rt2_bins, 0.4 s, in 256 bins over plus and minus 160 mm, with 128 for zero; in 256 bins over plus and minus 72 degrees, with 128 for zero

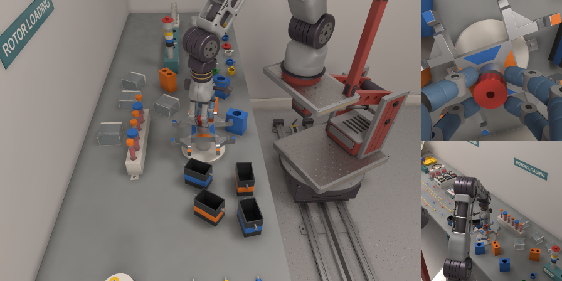R 805 130 133, 0 0 -100, 68 73 0, 26, tips 19 -21 147, 18 21 146, -18 21 147, -18 -21 147. Base. Camera 1157 858 785, -34 -65 -68, -89 46 0

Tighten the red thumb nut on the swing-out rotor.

0 128 128 128 128 128 218 203 128 128 128 128 128 128 128 128 128 128 128 128 128 128 128
